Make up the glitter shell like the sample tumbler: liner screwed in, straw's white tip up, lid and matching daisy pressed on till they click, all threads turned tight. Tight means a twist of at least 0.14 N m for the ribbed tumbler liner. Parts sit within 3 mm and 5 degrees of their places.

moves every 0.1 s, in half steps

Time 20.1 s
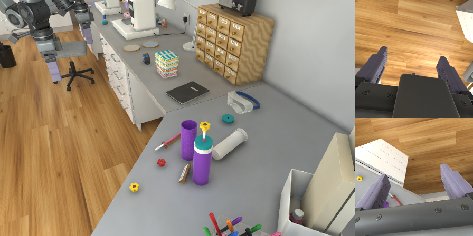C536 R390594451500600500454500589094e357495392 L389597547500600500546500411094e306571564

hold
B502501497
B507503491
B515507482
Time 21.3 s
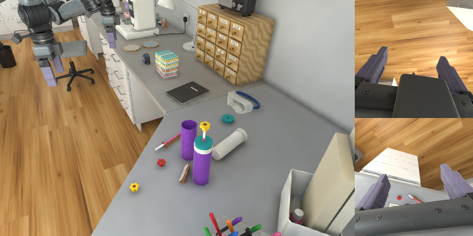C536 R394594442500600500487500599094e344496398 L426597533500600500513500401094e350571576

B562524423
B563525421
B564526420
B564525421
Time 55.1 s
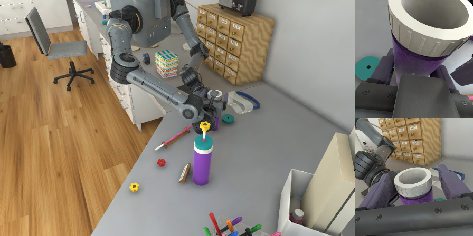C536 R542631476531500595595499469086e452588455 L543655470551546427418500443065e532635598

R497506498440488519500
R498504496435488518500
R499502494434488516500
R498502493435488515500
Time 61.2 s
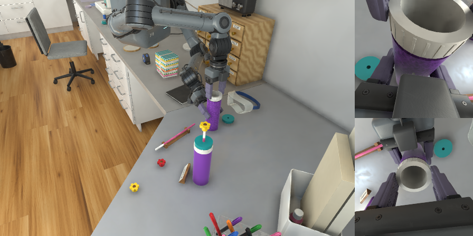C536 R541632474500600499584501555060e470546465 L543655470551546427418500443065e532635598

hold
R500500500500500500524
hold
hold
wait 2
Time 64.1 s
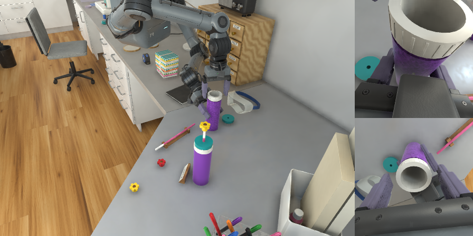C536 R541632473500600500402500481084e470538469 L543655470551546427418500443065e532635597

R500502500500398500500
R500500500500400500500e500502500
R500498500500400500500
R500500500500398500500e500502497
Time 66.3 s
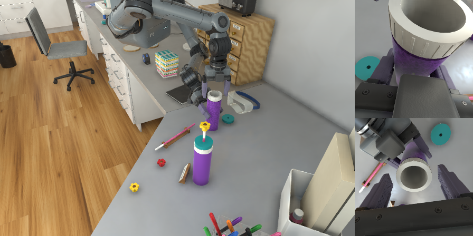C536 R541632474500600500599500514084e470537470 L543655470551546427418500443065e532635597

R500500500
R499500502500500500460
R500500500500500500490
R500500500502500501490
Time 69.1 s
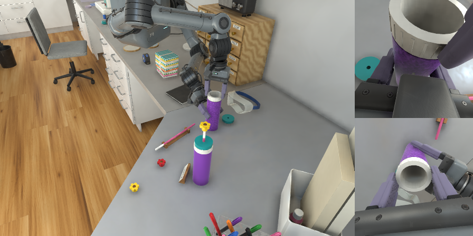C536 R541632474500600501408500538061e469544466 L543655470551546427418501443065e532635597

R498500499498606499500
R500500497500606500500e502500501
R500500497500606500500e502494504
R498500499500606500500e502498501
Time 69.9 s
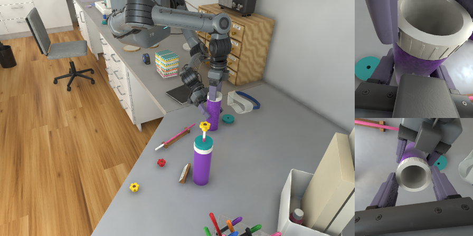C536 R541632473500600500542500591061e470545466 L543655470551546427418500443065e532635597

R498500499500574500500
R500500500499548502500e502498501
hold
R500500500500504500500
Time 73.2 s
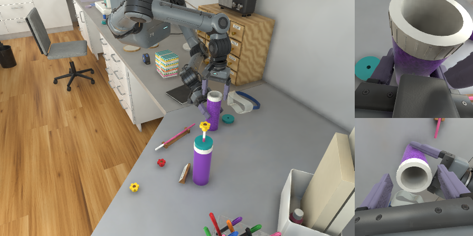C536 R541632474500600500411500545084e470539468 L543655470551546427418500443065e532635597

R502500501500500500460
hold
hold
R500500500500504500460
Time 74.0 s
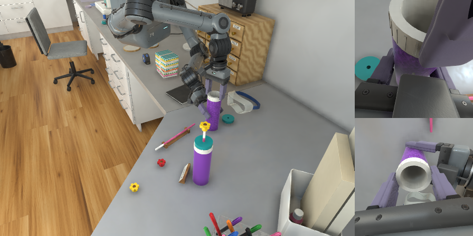C536 R541632474500600500430500571059e470542467 L543655470551546427418500443065e532635598

R500500500500586500500e499510494
R500500500500584500500
R500500500500572500500
R500500500500558500500
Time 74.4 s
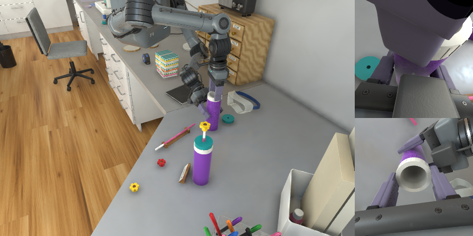C536 R541632474500600500484500599059e470545466 L543655470551546427418500443065e532635598

R500500500500542500500
R500500500500530500500e499492504
R500500500500526500500e501482508
R500500500500524500500
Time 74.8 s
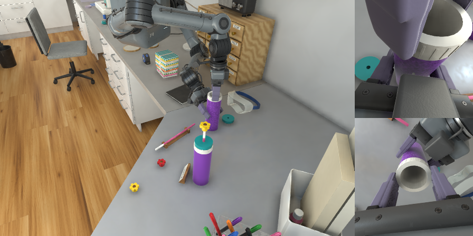C536 R541632474500600500507500600059e470544466 L543655470550546427418500443065e532635598

R500500500500516500500
R500500500500512500500
R500500500500500500500 L500500500500500500500
hold
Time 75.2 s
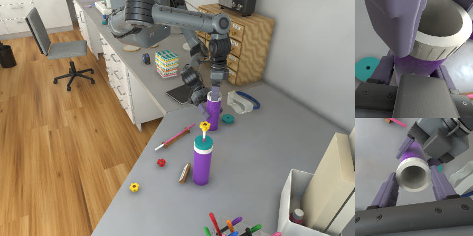C536 R541632474500600500515500599059e470544466 L543655470549546426417500444065e533635598

hold
hold
hold
R500500500500500500521 L500500500500500500523
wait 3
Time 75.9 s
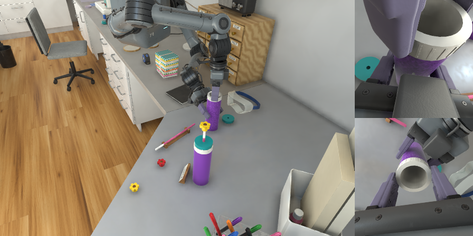C536 R541632474500600500515500599067e470544466 L543655470550546427417500444071e533635598

hold
hold
hold
R500492500
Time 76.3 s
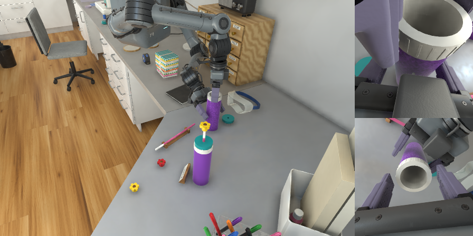C536 R541632474500600500515500599080e470544466 L543655470550546427417500444088e533635598

R500478500
R495466491500486500500
R484462475500466500500
R473474456500444500500 L494498508
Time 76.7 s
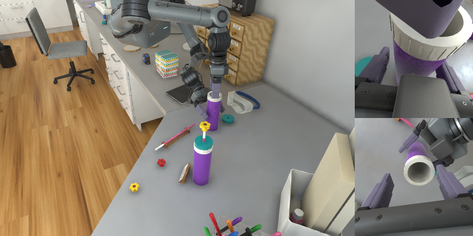C536 R538625470500600500497500600080e467541466 L543655470550546427417500444088e533635598

R463494440500422500500e463484492 L484494520
R458516434500412500500e463492489 L472492539
R458530431500410500500e466504486 L461486556
R463546440500428500500 L444490555
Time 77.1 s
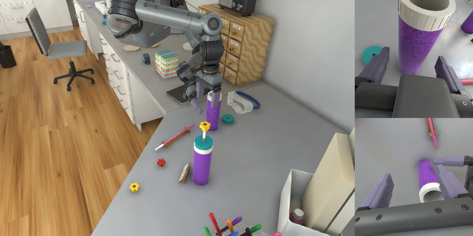C536 R530630455500600500438500578080e459539464 L536653480550546426417500444088e536636603

R472558458500456500500e485532480 L423498536
R481552472499478502500e489538481 L409506512
R490536484497488500500e496526489 L407512493
R496520492e498510496 L425512489
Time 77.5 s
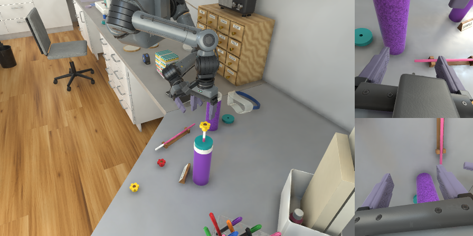C536 R526640450500600500425500567080e456546460 L516655482549546426417500444088e535633597

L448508492
L472504496
hold
hold
hold
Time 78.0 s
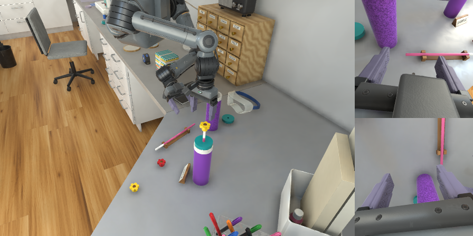C536 R526640450500600499425500567080e457546460 L511655481550546427417500444088e531631592

B498496499
B492487498
B484475495
B476465493
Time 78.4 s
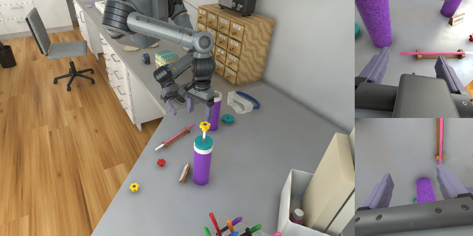C536 R520640447500600500426500567080e450546457 L506655478549546426417501445088e525632589

B471457492
B469452491
B468451491
B470454491
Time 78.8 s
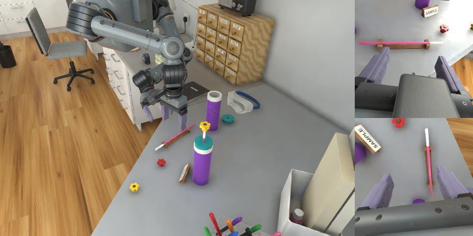C536 R493640433500600499428500569080e424546446 L480655465547546425415500447088e503632576

B474460492
B480469494
B487480496
hold
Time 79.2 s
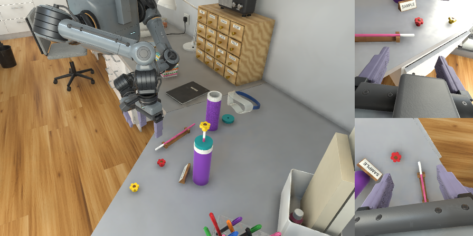C536 R475640425500600499429500571080e406546439 L462655457546546424414500448088e488631567

hold
hold
hold
hold
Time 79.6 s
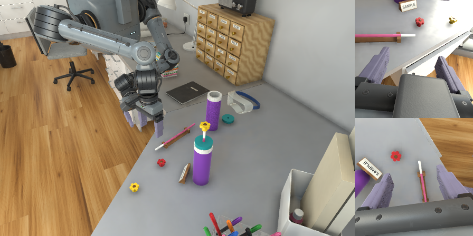C536 R476640425500600500429500571080e407546439 L463655457546546424414500449088e488631567

hold
hold
hold
hold
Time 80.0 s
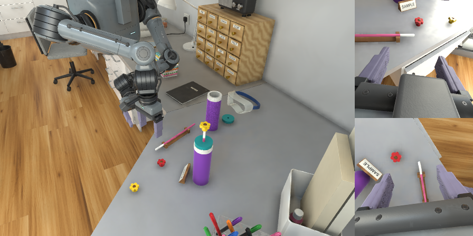C536 R475640425500600499429500571080e406546439 L462655457546546424414500449088e488631567

hold
R500500500500500500460 L515492497501498498496
R500500500500500500460 L535480492502496494500
R500500500500500500460 L561466484504494488500
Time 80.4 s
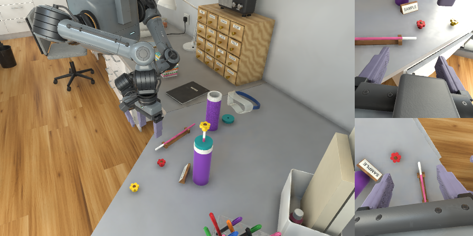C536 R475640425500600499429500571080e406546439 L465653456548546425415502447088e489630567

L585454480507494485500
L601444478510492485500
R503500500500500500465 L609440479511490483500
L612438481511490483500
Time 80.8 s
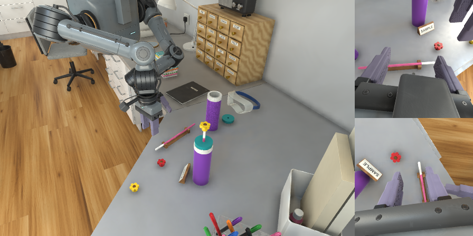C536 R475640425500600499429500571040e406546439 L487642452557545431419516443084e495625566

R500502500 L611436485512490484500
R502512507e501514496 L613438492514490486500
R506528512e505528491 L612438497514490488500
R511550521 L613440502516490490500
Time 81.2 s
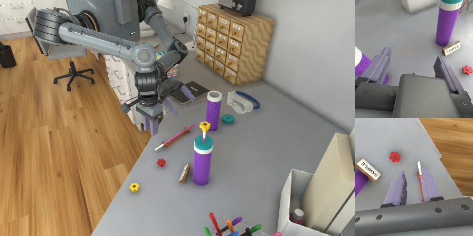C536 R476643426500600499429500571030e407549438 L512628449567545441426531440084e500619565

R516566528 L613442508516490492500
R518574532e525548494 L616448515519490495500
R516570531e522550495 L615452522521492496500
R511552521 L616458528523494500500
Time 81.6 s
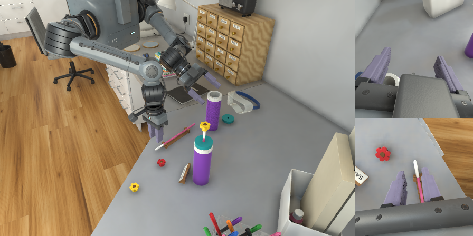C536 R479658433500600500429500571030e412559437 L537616452573550453432543440084e504613564

R507532513 L615466535525494504500
R505514507501500498500 L615476542525496507500
L613488551527498511500
R500500500 L608508560529504518500
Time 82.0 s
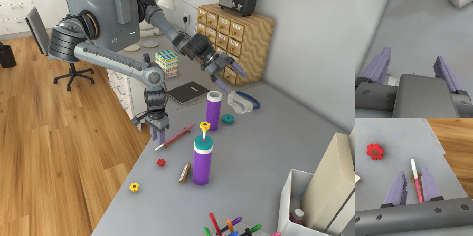C536 R481662435500600500429500571030e414561437 L560611460572560464432550447084e507608564

L599524565531508525500
L580552570531516532500
L557578570527522537500
L519604563521526542500
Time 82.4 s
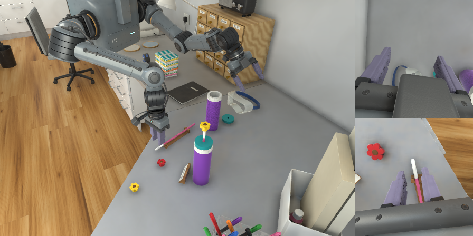C536 R481662434500600500429500571030e414561437 L581622477550583475415542468084e509606564

L484614549514526544500
L456618534509524540500
L440610521503520535500
L433598514499514530500
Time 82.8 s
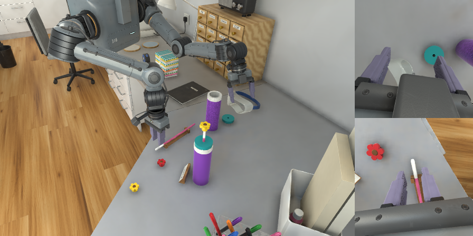C536 R481662435500600500429500571030e414561437 L575644485521595476403518486084e505614565

L437582512500508526500
L454558507501506518500
L472536503500504510500
L488516503499502504500
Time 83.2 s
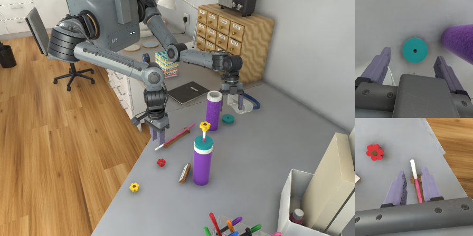C536 R480662435500600500429500571030e414561437 L562661487503597474400501493084e499621565

hold
hold
hold
hold
R500512500
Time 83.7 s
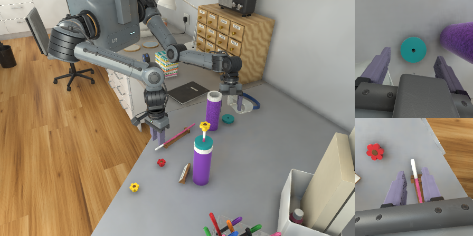C536 R481662435500600500429500571030e414561437 L562661487502597474400500494084e499621565

R500526500
R500540500 L500500500
R500546500
R500540500
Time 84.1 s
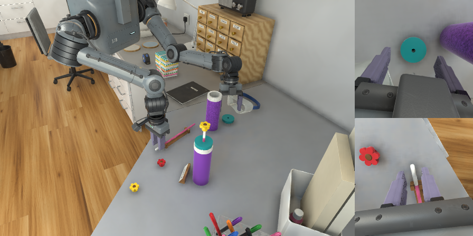C536 R480670434500600500429500571030e415565437 L562661487502597474400500493084e499621565

R500528500
R500514500
hold
hold
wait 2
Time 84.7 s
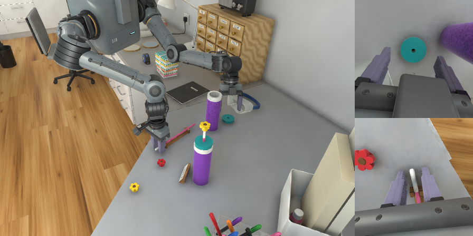C536 R480674435500600500429500571030e416567437 L562661487502597474400500493084e499621565

R500500500500500500477
hold
hold
hold
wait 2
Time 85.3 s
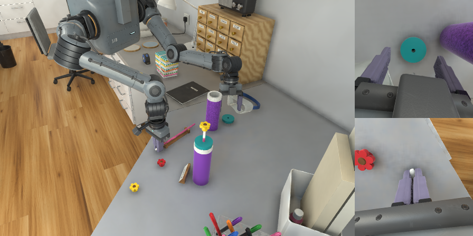C536 R480674435500600500429500571007e416567437 L562661487502597474400500493084e499621565

hold
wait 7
R500490500
R500474500
R502452501501496498500e492470501
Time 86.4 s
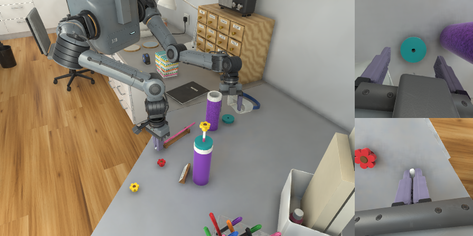C536 R480673435500600500429500571007e416566437 L562661487502597474400500493084e499621565

R505430507501490496500
R511412519502474484500
R520402536504450470500
R526396548501434457500
